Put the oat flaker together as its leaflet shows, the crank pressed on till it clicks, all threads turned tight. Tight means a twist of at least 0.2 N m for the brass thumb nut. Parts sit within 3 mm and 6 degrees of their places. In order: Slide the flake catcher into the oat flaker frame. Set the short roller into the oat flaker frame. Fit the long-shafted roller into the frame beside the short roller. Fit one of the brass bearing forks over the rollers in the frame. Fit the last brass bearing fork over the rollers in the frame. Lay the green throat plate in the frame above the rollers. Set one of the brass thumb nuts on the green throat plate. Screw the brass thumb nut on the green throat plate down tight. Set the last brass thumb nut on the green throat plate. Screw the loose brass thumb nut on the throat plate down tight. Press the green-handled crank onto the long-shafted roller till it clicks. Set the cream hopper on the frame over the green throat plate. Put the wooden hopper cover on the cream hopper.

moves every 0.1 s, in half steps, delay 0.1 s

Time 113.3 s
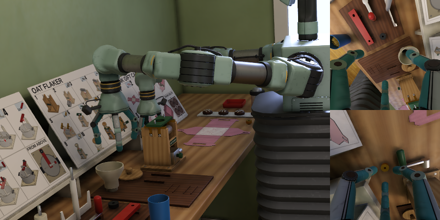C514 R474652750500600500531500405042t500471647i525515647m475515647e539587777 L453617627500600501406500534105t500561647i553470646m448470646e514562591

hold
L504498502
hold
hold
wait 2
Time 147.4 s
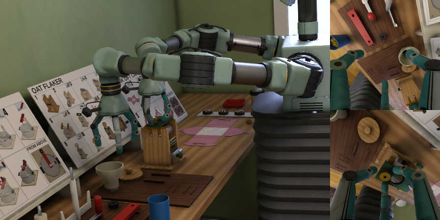C514 R480622699500600500529500596042t500471647i525515647m475514647e533561746 L453618627500600501406500534105t500561647i553470646m448470646e514562591

R504498502500354500500t500504498i495497498m505497498
R504498500500354500500t500511496i487492494m513493494
R504498502500354500500t500496502i505503503m495504503
R504498500500356500500m494504504
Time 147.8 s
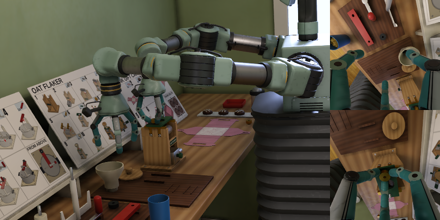C514 R480622699500600500449500586022t500481644i515509643m483509643e533560745 L453618627500600501406500534105t500561647i553470646m448470646e514562591

R504496500500356500500t500500501i499498501m501500501
R504498502500356500500t500515494i481488490m520489490
R504496502500380500500t500527486i468481477m534481476
R505498503500424500500t500497502i503502502m499501501
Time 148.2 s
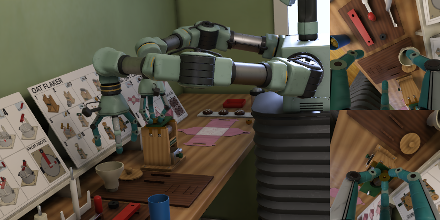C514 R480622698500600500401500513019t500482644i514508644m485509644e534559745 L453618627500600501406500534105t500561647i553470646m448470646e514562591

Rt500507497i490493495m511493494
Rt500519490i477486484m524486484
Rt500527484i469480474m533481474
Rt500525485
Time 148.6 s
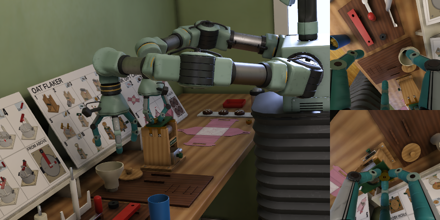C514 R480622699500600500400500498018t500482644i513509644m485509644e534558745 L453618627500600501406500534105t500561647i553470646m448470646e514562591

R505496503498508499500m531482475
R505496503498546499500m530482476
R505496503500590500500
R506496501500626500500e495516496
R504496500500640500500
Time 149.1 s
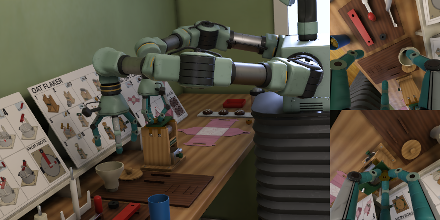C514 R480622699500600500404500526017t500482644i513509644m486509644e534559745 L453618627500600501406500534105t500561647i553470646m448470646e514562591

R506496501500646500500
R504496500500646500500
R504496500500646500500
R504496500500644500500
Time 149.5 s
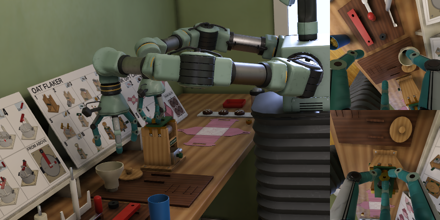C514 R480622699500600500454500589017t500482644i513509644m486509644e533560745 L453618627500600501406500534105t500561647i553470646m448470646e514562591

R504496500499644502500
R504496500500644500500
R504496500500644500500e495516496
R503496499500644500500i471480475m529480476
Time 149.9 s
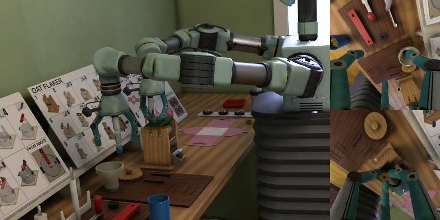C514 R480622699500600500524500597017t500482644i513509644m486509644e533561746 L453618627500600501406500534105t500561647i553470646m448470646e514562591

R503496499500644500500
R503496499500644500500
R503496499500646500500
R503496499500646500500e495520496
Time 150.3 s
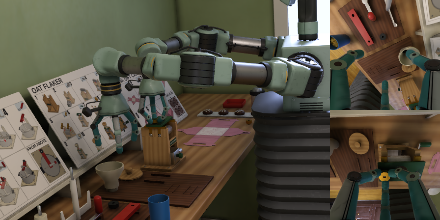C514 R480622699501600500592500539017t500482644i514508644m486509644e533564746 L453618627500600501406500534105t500561647i553470646m448470646e514562591

R502496501502646501500
R502496501502644501500
R500496500500644500500
R501496503499644502500
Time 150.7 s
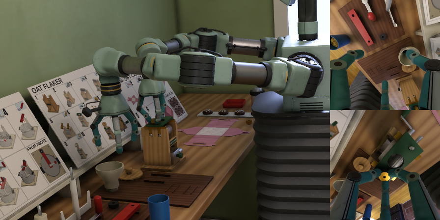C514 R480622699500600500595500468017t500482644i514508644m487509644e532566746 L453618627500600501406500534105t500561647i553470646m448470646e514562591

R501496503499644502500t500525484i471480474m527480477
R501496503500644500500
R501496503500646500500e495524491
R501496503500646500500
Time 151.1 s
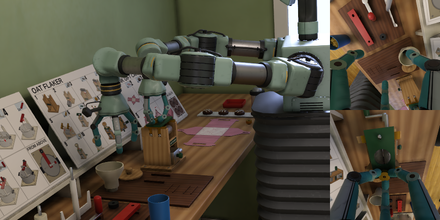C514 R480622698500600500541500409017t500482644i514508644m487509644e532568747 L453618627500600501406500534105t500561647i553470646m448470646e514562591

R503496504500646500500
R503496504500644500500t500520489i476484483m521484485
R505496504500644500500t500507497i491494496m508494496
R505496503500634500500t500499500i500501500m499500500
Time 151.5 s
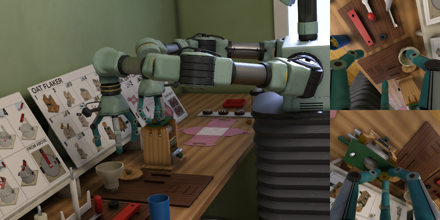C514 R480622698500600500451500413018t500481644i515506644m487510644e531572747 L453618627500600501406500534105t500561647i553470646m448470646e514562591

R505496503500584500500t500498500i500502500m497500500
R506498501500526500500t500497500i500504500m496499500
R504498502500478500500t500496500i501504500m496500500
R504498502500458500500t500492501i508507500m490503501
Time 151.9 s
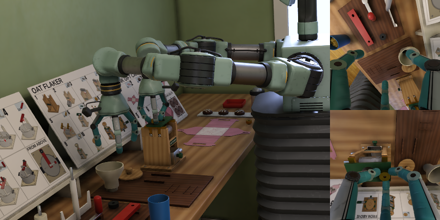C514 R480622699500600500418500443024t500479645i517508645m484512645e531573747 L453618627500600501406500534105t500561647i553470646m448470646e514562591

R504498502499452502500t500493501i509507501m490504501
R504498500499446502500t500494501i508505501m492503501
R506496501499420502500t500497501m496502501
R506496501500392500500i502501501e498494490
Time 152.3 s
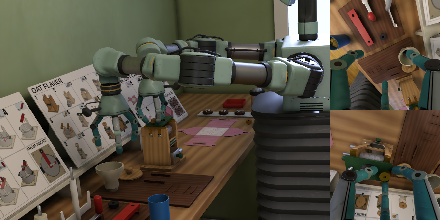C514 R480622698500600500435500424042t500471646i525515646m475515646e531572747 L453618627500600501406500534105t500561647i553470646m448470646e514562591

R505496503500368500500
R504498502500360500500t500499500
R504498502500356500500
R504496502500356500500
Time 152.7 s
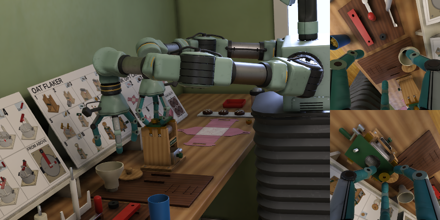C514 R480622698500600500496500400046t500469646i527516647m473515647e532570747 L453618627500600501406500534105t500561647i553470646m448470646e514562591

R504496502499354502500
R504496502499356502500
R504498502499356502500
R504498502500356500500
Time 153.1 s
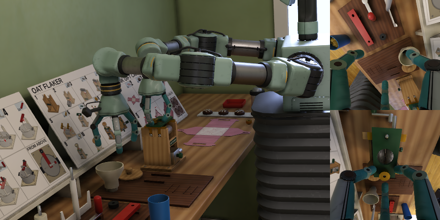C514 R480622698500600500578500437046t500469646i527516647m473516647e532566747 L453618627500600501406500534105t500561647i553470646m448470646e514562591

R504498502500354500500
R504498502500356500500
R504496502499356502500
R504496502499356502500
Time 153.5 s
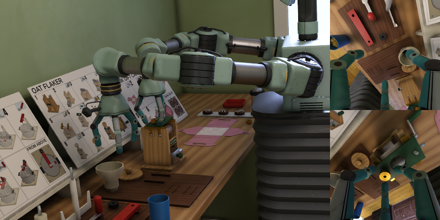C514 R480622698501600500599499515046t500469646i527516647m473516647e533563746 L453618627500600501406500534105t500561647i553470646m448470646e514562591

R505496503499354502500
R505498503500354500500e500500491
R504498502500356500500
R504498502500356500500t500504500i496498500m503498500
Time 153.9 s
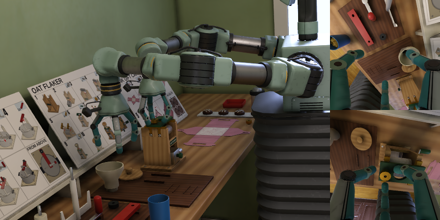C514 R480622698500600500564500577046t500469646i527516647m473516647e533562746 L453618627500600501406500534105t500561647i553470646m448470646e514562591

R504498502499356502500i495497500m504497500
R504496502499356502500t500504500
R504498502500356500500t500503499i495497498m504497498
R504498502500356500500t500511496i486492494m514492494
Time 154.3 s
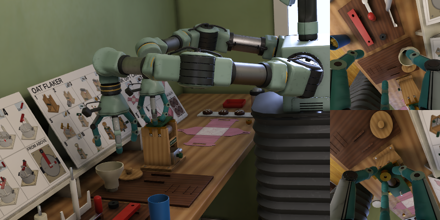C514 R480622698500600500487500599038t500472646i523513647m477513647e533561746 L453618627500600501406500534105t500561647i553470646m448470646e514562591

R504498500500354500500t500503499i496497498m504498498
R504496502499354502500t500507498i490494496m510495496
R504496500500354500500t500513495i482489490m518491491
R504496500500364500500t500523487i471483479m530484479
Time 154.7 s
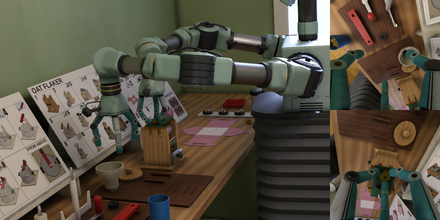C514 R480622699500600500418500557024t500479644i516509644m483509644e534559745 L453618627500600501406500534105t500561647i553470646m448470646e514562591

R505496498500402500500t500522487i471481476m531486477
R506496501500446500500i474480478m532489478
Rt500520488i475478478m533492478
Ri476477478m534494478
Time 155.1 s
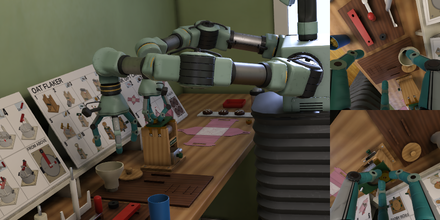C514 R480622698500600500400500498018t500484643i511512643m482501643e534558745 L453618627500600501406500534105t500561647i553470646m448470646e514562591

Rm534495479
hold
Ri476476477m534496478
hold
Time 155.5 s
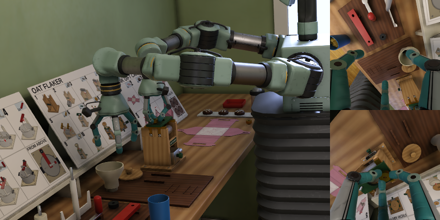C514 R480622699500600500400500497018t500484643i512512643m482502643e534558745 L453618627500600501406500534105t500561647i553470646m448470646e514562591

R506494501
Ri476476477m534496478
R506494501
hold
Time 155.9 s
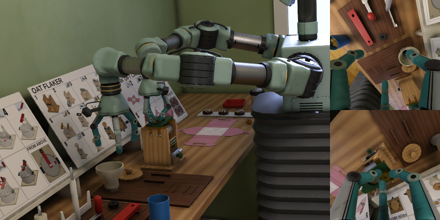C514 R480622699500600500400500497018t500484643i513511643m484504643e534558745 L453618627500600501406500534105t500561647i553470646m448470646e514562591

hold
Ri471479476m531493479 L504496500
hold
R506494496500506500500
